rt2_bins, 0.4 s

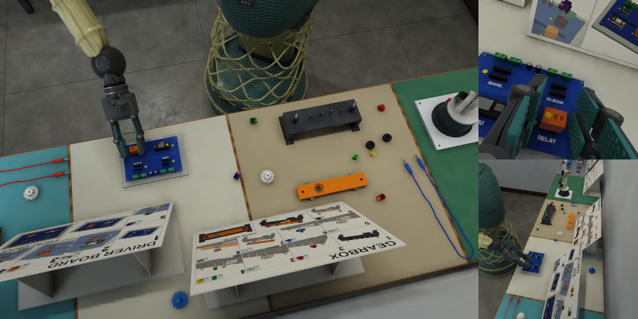R 800 -104 56, 66 46 -59, 57 -82 -1, 36. Base. Camera 1025 302 924, -33 -12 -94, -38 93 1

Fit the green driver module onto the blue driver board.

0 109 150 165 128 128 128 173 128 128 128
